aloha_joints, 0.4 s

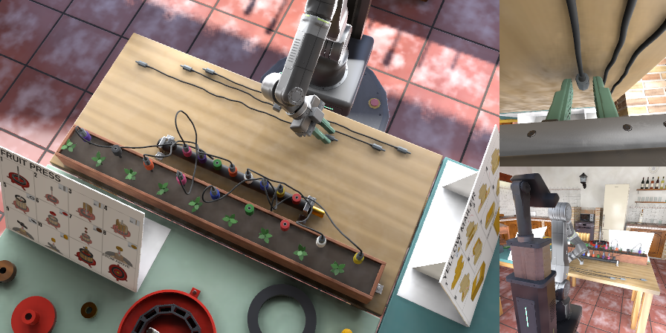R joints 3 14 107 50 68 68, 381 101 19, 4 71 -71, -100 6 0, 24. Torso joints 216. Base. Camera 1107 190 1519, -34 -16 -92, -36 93 -3
[0.045, 0.241, 1.863, 0.865, 1.194, 1.185, 0.22, 0.216, 0.000, 0.000, 0.000]

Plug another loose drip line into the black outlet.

[0.044, 0.246, 1.866, 0.868, 1.188, 1.180, 0.00, 0.216, 0.000, 0.000, 0.000]
